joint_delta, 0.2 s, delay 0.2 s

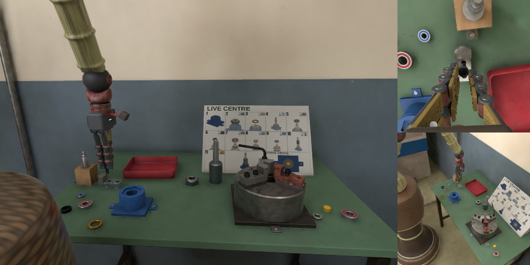R joints -11 31 29 92 0 28 -84, 586 109 847, 0 0 -100, 100 9 0, 15. Torso joints 274. Base. Camera -81 -373 1168, 93 22 -28, 23 -97 -1

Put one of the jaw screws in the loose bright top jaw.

R502501500499500500498495 B500500500
